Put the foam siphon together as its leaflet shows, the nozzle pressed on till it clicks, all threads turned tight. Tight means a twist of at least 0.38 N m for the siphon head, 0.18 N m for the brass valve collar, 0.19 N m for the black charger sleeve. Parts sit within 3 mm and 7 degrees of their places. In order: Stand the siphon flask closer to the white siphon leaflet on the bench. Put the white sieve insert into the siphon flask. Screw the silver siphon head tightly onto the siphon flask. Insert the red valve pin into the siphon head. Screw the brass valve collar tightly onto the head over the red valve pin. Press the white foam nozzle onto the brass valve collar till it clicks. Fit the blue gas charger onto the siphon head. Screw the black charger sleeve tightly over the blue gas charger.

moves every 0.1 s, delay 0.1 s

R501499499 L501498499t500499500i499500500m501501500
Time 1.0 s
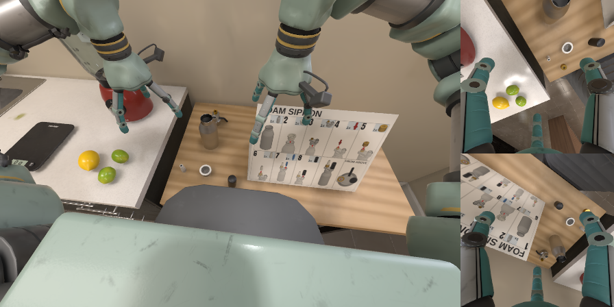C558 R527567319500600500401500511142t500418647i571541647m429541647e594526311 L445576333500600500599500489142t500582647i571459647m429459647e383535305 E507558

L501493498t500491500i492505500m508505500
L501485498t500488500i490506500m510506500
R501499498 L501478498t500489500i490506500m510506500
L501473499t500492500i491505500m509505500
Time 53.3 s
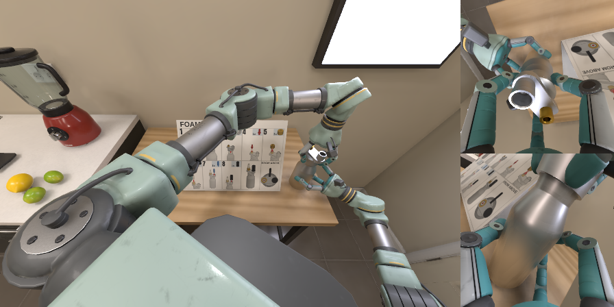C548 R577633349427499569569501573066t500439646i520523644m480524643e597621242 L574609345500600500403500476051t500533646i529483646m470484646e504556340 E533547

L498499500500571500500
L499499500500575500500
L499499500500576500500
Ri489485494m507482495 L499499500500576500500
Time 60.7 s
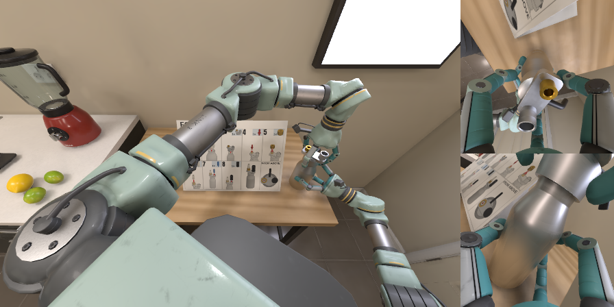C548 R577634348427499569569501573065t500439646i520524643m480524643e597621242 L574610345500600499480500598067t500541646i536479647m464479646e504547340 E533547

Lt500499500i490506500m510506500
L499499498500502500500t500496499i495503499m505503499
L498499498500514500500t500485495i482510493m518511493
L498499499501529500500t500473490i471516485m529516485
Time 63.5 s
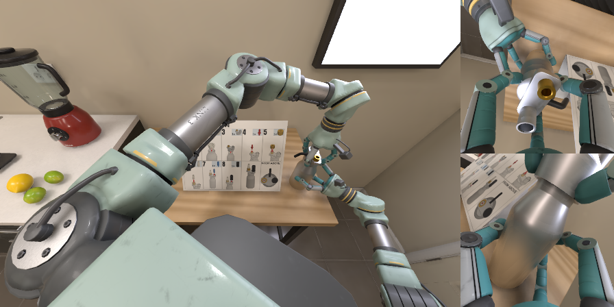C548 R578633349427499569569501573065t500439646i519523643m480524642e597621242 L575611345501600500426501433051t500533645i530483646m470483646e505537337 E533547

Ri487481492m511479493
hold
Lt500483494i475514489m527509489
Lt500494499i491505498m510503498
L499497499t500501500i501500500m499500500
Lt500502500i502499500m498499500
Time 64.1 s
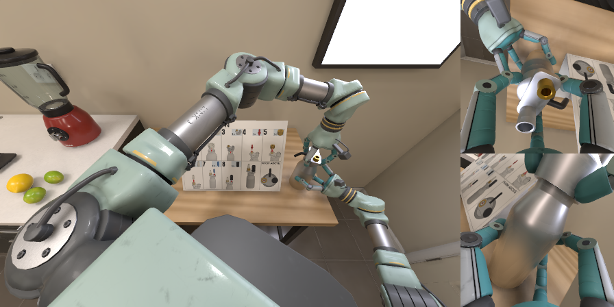C548 R578633349427499569569501573065t500439646i519523643m480523642e597621242 L575611344501600500425501433053t500533645i531483646m470483646e505537338 E533547

Ri488481492m510480493 L499497499t500503500i502499500m498498500
L499492499t500503500i503498500m497497500
L499486499500498500500t500513500i510494500m489493500
L499483499500485500500t500521500i513492500m486492500
L499481499500469500500t500521500
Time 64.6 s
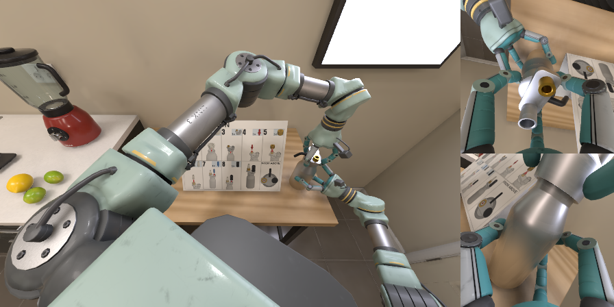C548 R577634348427499568568501573065t500439646i519523643m480523642e597621242 L575608345502600500426502433070t500543646i538479647m463479646e504535337 E533547

L498477499499450500500t500511500m493496500
L498473499499435500500t500500501i503498500e501492497
L498477500499426500500e501497498
L498486500500422500500t500496500e502500498
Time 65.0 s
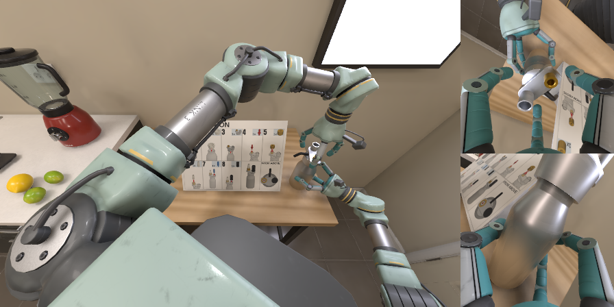C548 R577634348427499569569501573065t500439646i519523643m480523642e597621242 L575601344501600500471501404093t500557646i546474647m454474646e504532337 E533547

L498493500500421500500t500498500
L498497499500421500500
L498498499500421500500
L498499499500421499500
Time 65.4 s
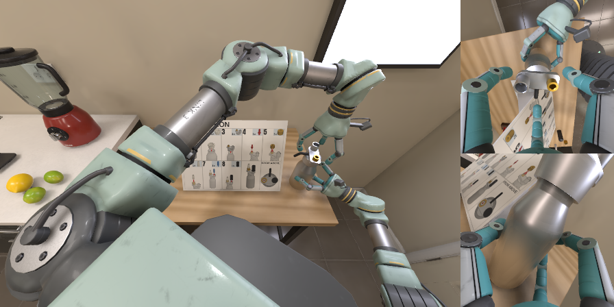C548 R577633349427499569569501573065t500439646i519523643m480523642e597621242 L575599345501600501545501411091t500554647i546473647m454473646e504532337 E533547

L498499499500420499500
L498499499500420499500
L499499499499420500500
L499499499499420500500
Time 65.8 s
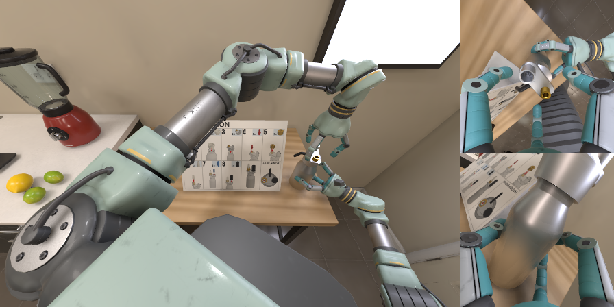C548 R577633349427499569569501573065t500439646i519523643m480523642e597621242 L574599345500600501599500487091t500554647i546473647m454473646e504533337 E533547

L499499499499421499500
Ri489480492m510479493 L498499499500421500500
L498499500500420500500e502510501
L499501499500420500500
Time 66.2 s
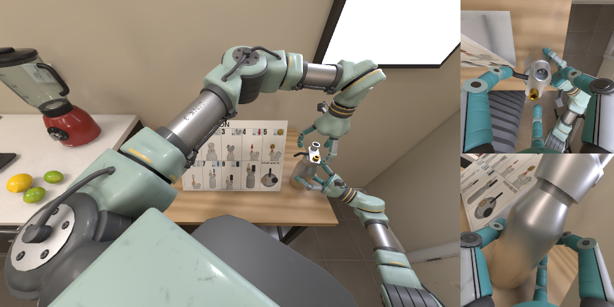C548 R577633349427499569569501573065t500439646i519523643m480523642e597621242 L575599345500600500581500559091t500554647i546473647m454473646e504534337 E533547

L499509499500420500500
L499518499500422500500
L498522500500430500500
L498521500500441499500
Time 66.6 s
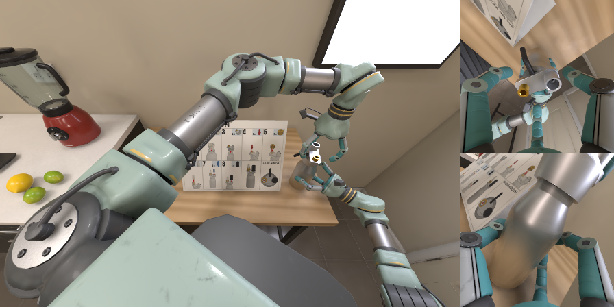C548 R577633349427499569569501573065t500439646i519523643m480523642e597621242 L575601345500600500507500600091t500554647i546473647m454473646e504538338 E533547

L498518499500460499500
L498517499
L499512499
hold
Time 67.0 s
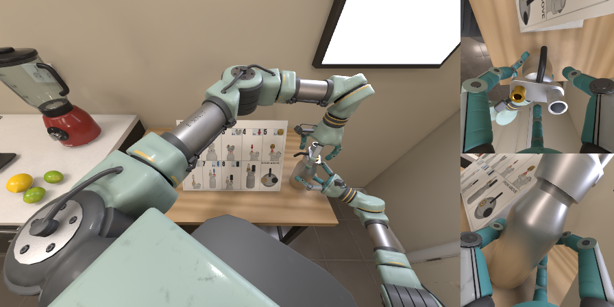C548 R577633348427499569569501573065t500439646i519523643m480523642e597621242 L575609344500600500455500589091t500554647i546473647m454473646e504545339 E533547

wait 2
L498499499
hold
Lt500496500i496502500m504502500
Lt500488500i490506500m511506500
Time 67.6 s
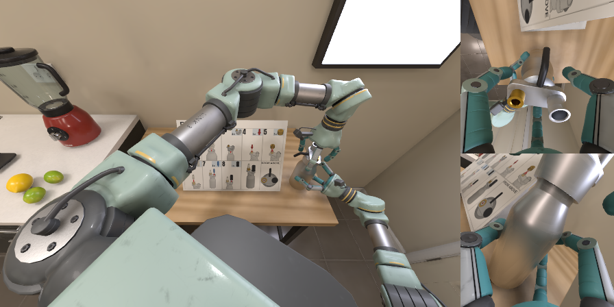C548 R577633348427499569569501573065t500439646i519523643m480523642e597621242 L575610345500600500454500589091t500554647i546473647m454473646e504545339 E533547

L499500499i490506500
Rm509478493 Lt500488500i490506500m510506500
Lt500488500i489506500m510506500
Lt500488500i489506500m510506500
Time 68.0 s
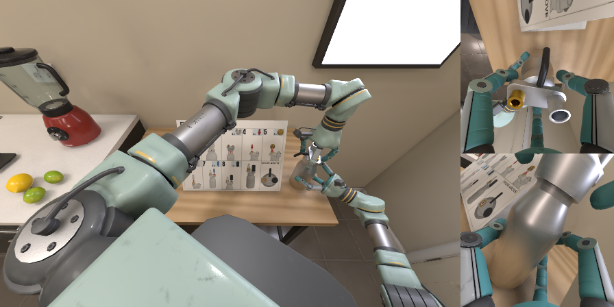C548 R577633348427499569569501573065t500439646i519523643m480523642e597621242 L575610345500600500454500589066t500541647i536480647m465480646e504545339 E533547

Lt500489500i490506500m510506500
Lt500494498i491505497m507504498
L498499500500502500500t500484494i479512491m519511492
L498499499500515500500t500474488i468519482m530517483
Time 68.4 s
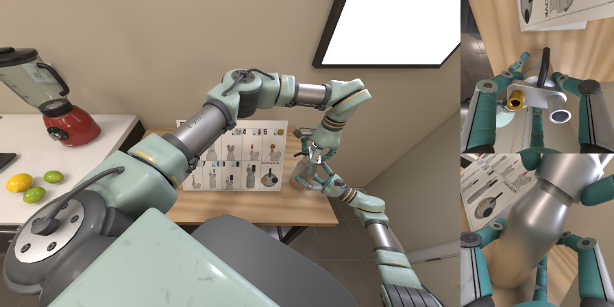C548 R578633349427499569569501573065t500439646i519523643m480523642e597621242 L575610345500600500454500589054t500535647i531482647m470483647e504545339 E533547

L498499499500531500500m531517483
L499499499500550500500i471519484
L499498499500565500500i471519485
L499498499500574501500
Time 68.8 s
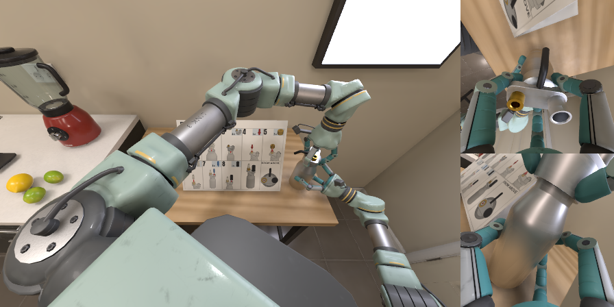C548 R577633349427499569569501573065t500439646i519523643m480523642e597621242 L575610344501600500497500600051t500534646i529482646m471484646e504544339 E533547

Rt500533497i489479492m510478492 L498499499500578501500
L498499499500579500500
L498499499500579500500
L498499499500580500500
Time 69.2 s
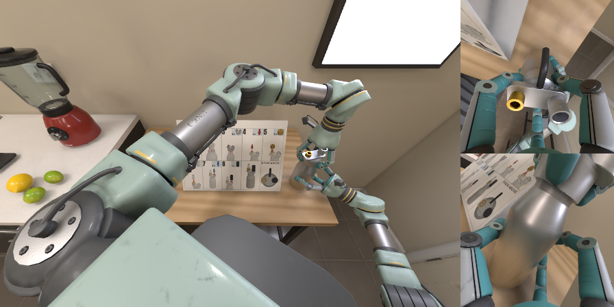C548 R577633349427499569569501573065t500439646i519522643m480523642e597621242 L574611344500600500566500576051t500534646i529482646m471484646e504542339 E533547

Rt500535496i488479491m511478492 L498499499500580500500
L498498499500580500500
L498498499500580500500
L498498499501580500500
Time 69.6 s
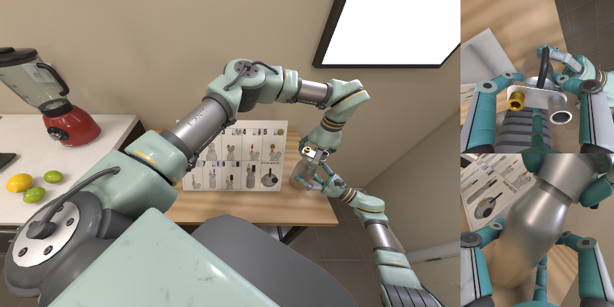C548 R577633349427499569569501573064t500439646i519522643m481523642e597621242 L574611344500600499600500498051t500534646i529483646m471484646e504540338 E533547

L498498499501580500500i472520485
L498499500501580500500
L498499500500580500500
L498499500500580500500
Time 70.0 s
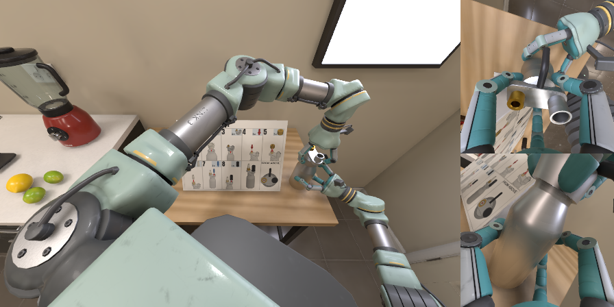C548 R577633349427499569569501573064t500439646i519522643m481523642e596621242 L574611344500600500563500422051t500534646i530483646m471484646e505539338 E533547

L498498500500580500500
L498498500501580500500
Rt500534497i489480492m509478493 L498498500500578500500
L498498500500570500500
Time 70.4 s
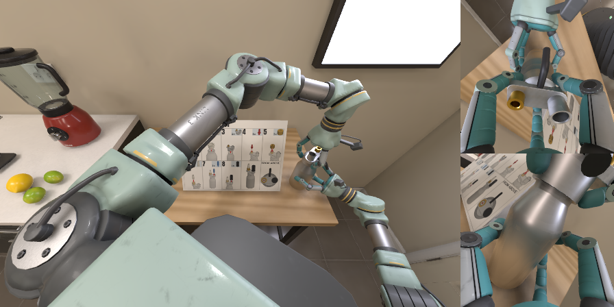C548 R577633349427499569569501573064t500439646i519522643m481523642e596621242 L574611345500600500471500404051t500534646i530483646m471484646e505537337 E533547

L498498500500559500500
L498498500500540499500
hold
Rt500535496i488479491m510477492
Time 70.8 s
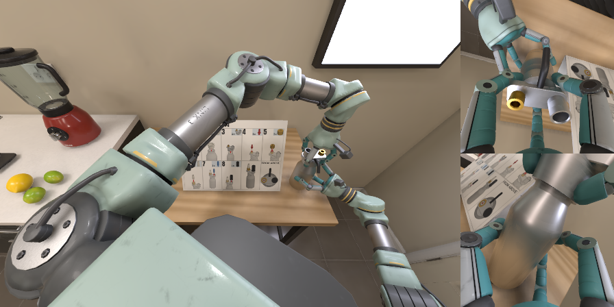C548 R577633349427499569569501573064t500438646i519522643m481523642e596621242 L574611345500600500427500432051t500534646i530483646m471484646e505537337 E533547

hold
Lm529517484
hold
Lt500480493i478515490m522513490
Lt500493498i492505498m508505498
L498497500t500501500i501500500m499500500
Lt500502500i501499500m498499500
L499496500t500503500i502499500m498498500
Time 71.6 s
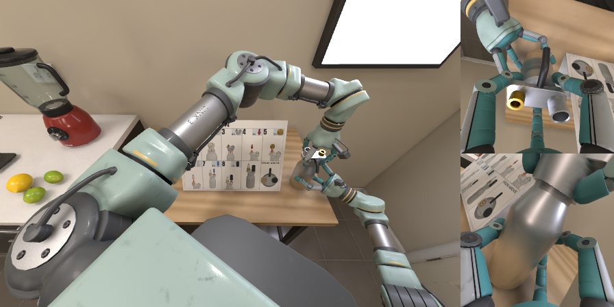C548 R577633349427499569569501573064t500438646i519522643m481522642e596621242 L574611345500600500425500433056t500537646i532482646m470483646e505537337 E533547

Ri489480492m509478493 L499492499t500504500i503498500m497498500
L499486499500498500500t500512500i510494500m489493500
L498483499500486500500t500515500i516490499m485491500
L498482499500471500500i516490499
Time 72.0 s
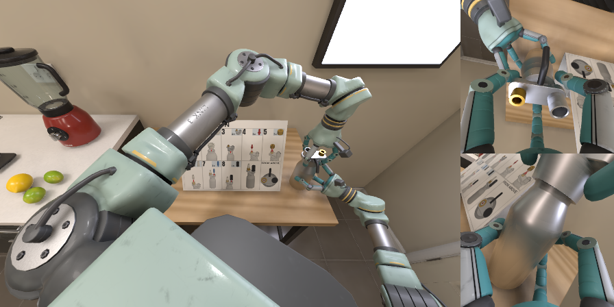C548 R577633348427499569569501573064t500438646i519522643m481523642e597621242 L574609345500600500426500433071t500544646i539478647m464479646e505536337 E533547

L498477499500453500500t500507500i512492499
L499473499500439499500i504497500e500493498
L499477499500431499500i498501500
L499485499500427500500i495503501
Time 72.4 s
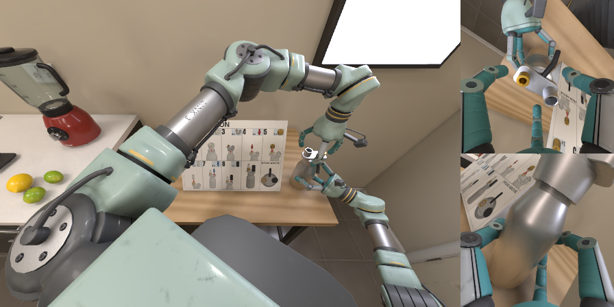C548 R577633348427499569569501573064t500438646i519522643m481522642e597621242 L574601345500600500478500402095t500554646i551470646m454473646e504532336 E533547

L498493499500426500500
L499497499500425500500
L499498499500425500500
L498499499500425500500
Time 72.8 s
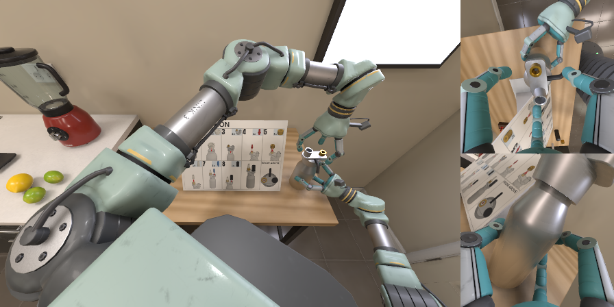C548 R577633348427499569569501573064t500438646i519522643m481522642e597621242 L574599345500600500556500417092t500554646i547473647m454473646e505532336 E533547

L498499499500425500500
L498499499500425500500
L498499499500425500500
L499499499500425500500
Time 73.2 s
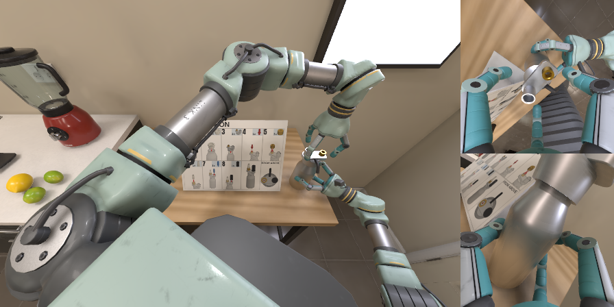C548 R577633348427499569569501573064t500438646i519522643m481522642e597621242 L574599345500600500599500484092t500554646i547473647m454473646e504533336 E533547

L499499499500425500500
L499499499500425500500
L498499500500425500500
L498499500500425500500
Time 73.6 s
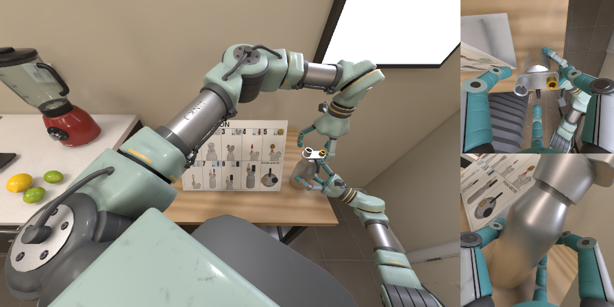C548 R577633348427499569569501573064t500438646i519522643m481522642e597621242 L575599345500600499585500553092t500554646i547473647m454473646e504533337 E533547

L498499499500425500500
L498499499500425500500
L498499499500425500500e502511502
L499499499500425500500
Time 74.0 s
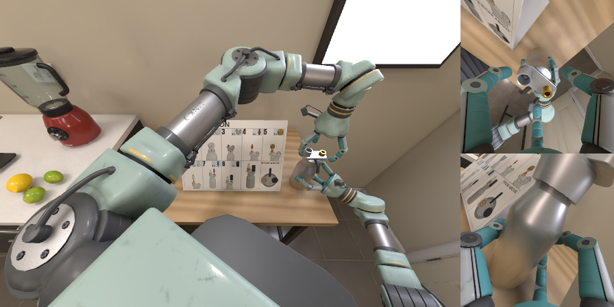C548 R577633348427499569569501573064t500438646i519522643m481522642e597621242 L574599345500600499519500598092t500554646i547473647m454473646e504535337 E533547

L499499499500425500500
L499499499500425500500
L498498499500425500500
L498500499500425500500
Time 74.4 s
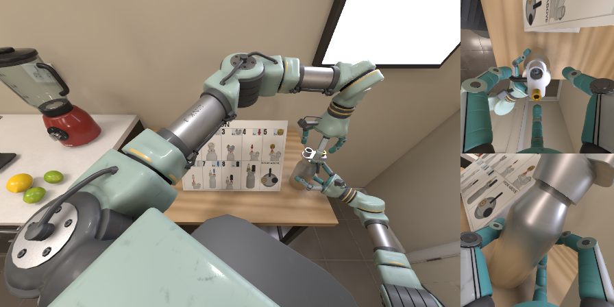C548 R577633348427499569569501573064t500438646i519522643m481522642e597621242 L575599345500600500441500580092t500554646i547473647m454473646e504537338 E533547

L498510499500425500500
L498519499500427500500
L498523499500434500500
Rt500534496i490479493m509477493 L499521499500445500500
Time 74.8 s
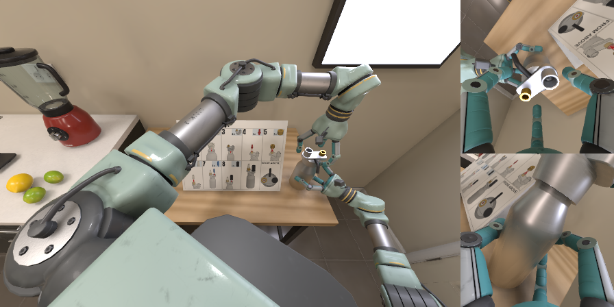C548 R577633349427499569569501573064t500438646i519522643m481522642e597621242 L574603345500600500401500512092t500554646i547473647m454473646e504541339 E533547

L499517500500463500500
L499516499
L498511499
L498506499
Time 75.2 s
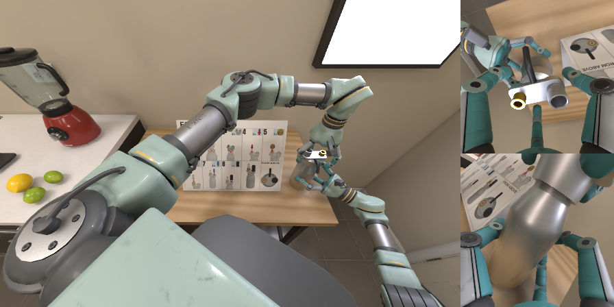C548 R577633348427499569569501573064t500438646i519522643m480522642e597621242 L574609345500600500404500473092t500554646i547473647m454473646e504547340 E533547

hold
Ri491480493m508477493
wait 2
L499500499t500493500i493504500m508505500
Lt500489500i490506500m511507500
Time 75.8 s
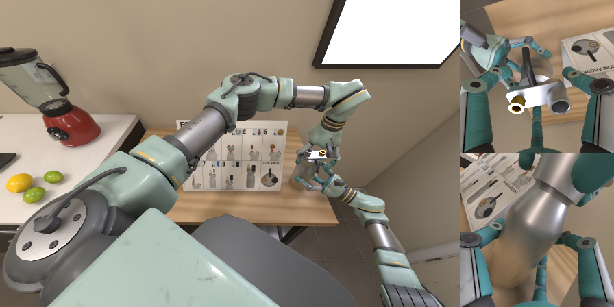C548 R577633348427499569569501573064t500438646i519522643m480522642e597621242 L574610345500600500404500472090t500553646i546473647m455474646e504548340 E533547

Lt500488500i490506500
Lt500488500i490506500m510506500
Lt500488500i490506500m510506500
L499499500t500502500i489506500m510506500
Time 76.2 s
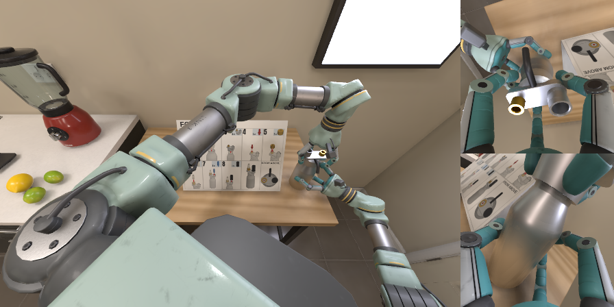C548 R577633348427499569569501573064t500438646i519522643m480522642e597621242 L574610345500600500404500472065t500541647i536480647m466480646e504548340 E533547

Lt500499500i496502500m503501501
Rt500533497i488482493m510483495 L500499500500502500500t500489497i488507496m510506497
L499499500500514500500t500474492i476513489m522511490
L499500500500530500500t500469489i467518483m531517483
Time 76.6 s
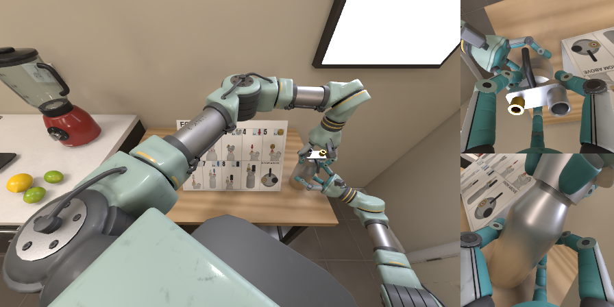C548 R578633349427499569569501573065t500438646i519523643m480523643e597621243 L575611345500600500403500475056t500538646i531482647m470483647e504548340 E533547

L499499500500549500500t500473490m532517483
Rt500531497i491482494m510483494 L499499500500563500500t500477492i468520483m532519483
L499499499500571501500t500480493m532519482
Rt500530497i493483495m509484495 L500500499501575501500i468520482
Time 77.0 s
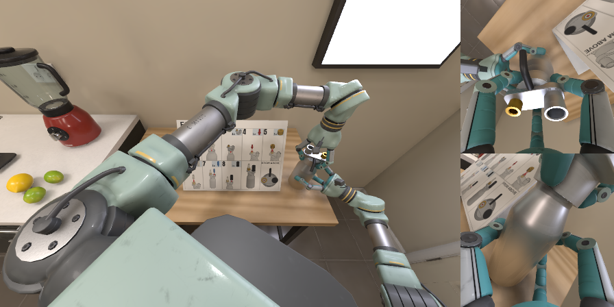C548 R577633349427499569569502573065t500438646i518523643m480523643e597621243 L575611345501600500406501534053t500533644i531481646m470482646e504546340 E533547

Rt500529497m508485495 L500500499501577501500
L500500499501578501500
Rm507484495 L499499499501578501500
Rt500528498 L499499499502578500500
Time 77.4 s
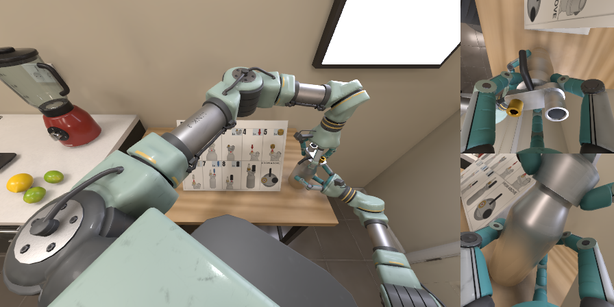C548 R577633349427499569569501573065t500439646i519523643m480523643e597621243 L575611345501600499453501588052t500533644i530481646m470483646e504544339 E533547

L499499498502578500500
L499499498502578500500t500481494m533517482
Rt500529498i490484495 L499499498502578500500
L499499498502578499500
